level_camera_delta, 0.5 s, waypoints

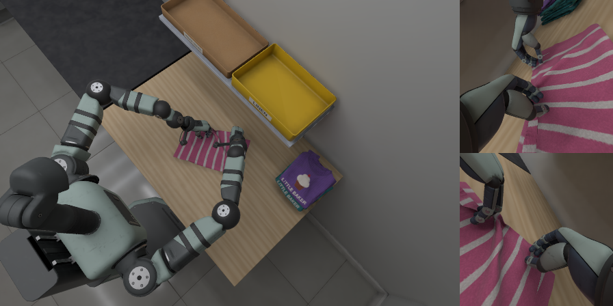R 71 1115 455, -14 99 7, 23 -4 97, 10, tips 13 29 104, 17 51 105, 3 54 105, -10 54 102. L -55 1116 461, 9 99 -12, -94 4 -35, 15, tips 13 -25 105, 18 -53 105, 4 -53 105, -10 -54 102. Base. Camera 1963, 5 95 32, 100 -6 0

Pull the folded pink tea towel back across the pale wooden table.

R500506501500500500504t499496501i500502500m500500501r500500500 L500503498500500500499t500500500i500500500m499500500r500500500 B500500500
